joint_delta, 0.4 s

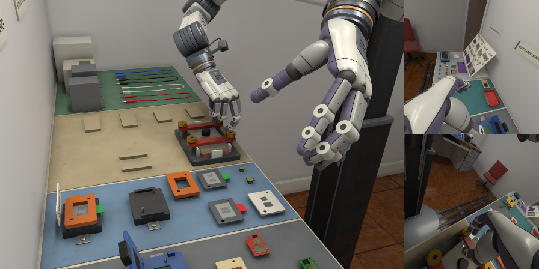R joints 32 34 -71 108 70 -64 -55, 312 -20 79, 1 0 -100, -42 91 0, 34, tips 15 22 125, 24 71 125, 6 71 125, -10 40 66, -22 39 59. L joints -20 64 8 138 14 -89 142, 448 428 306, 70 -11 -70, -3 -99 13, 96, tips 15 12 123, 21 -106 124, 4 -106 125, -13 -107 122, -28 -104 102. Torso joints 901. Base. Camera 674 750 480, -33 -83 -46, -93 36 3

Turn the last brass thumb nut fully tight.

R555421439421577395286500t500500500i500500500m501501500r500500499l500500500 L500500500501500499500500 B500500500
